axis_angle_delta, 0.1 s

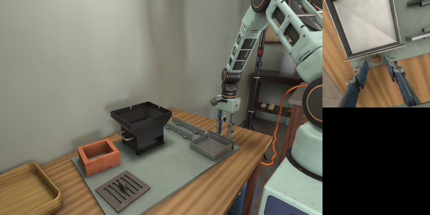R 425 -297 68, 0 2 -100, 100 -8 0, 44. Camera 20 502 528, 68 -64 -36, -69 -73 -2

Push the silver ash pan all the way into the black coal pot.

position: 0.1 0.8 -1.8; rotation: -0.23 -0.97 0.04 0.3
